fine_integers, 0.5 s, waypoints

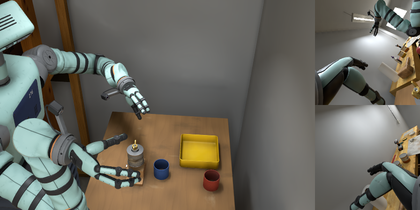R 475 -347 462, 92 38 -7, 37 -92 -13, 81, tips 13 -10 103, 18 89 104, 3 90 105. L 444 66 234, 52 -57 -63, -29 58 -76, 81, tips 13 10 103, 20 -89 104, 5 -89 105. Base. Camera 578 -835 965, -7 79 -61, 100 9 -1
47460,-34715,46199,-20517,-2736,-18665,8060,1261,-1035,10330,1783,8898,10428,339,8962,10528,44357,6579,23419,-7078,24419,-10787,8060,1267,1035,10330,1990,-8891,10431,540,-8943,10526,0,0,0

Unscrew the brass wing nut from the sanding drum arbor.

47468,-34716,46193,-20520,-2730,-18649,8060,1258,-1031,10331,1784,8896,10429,337,8961,10529,42996,4572,22217,-516,25547,-6513,8060,1266,1024,10334,1994,-8896,10429,543,-8946,10526,0,-3,-4
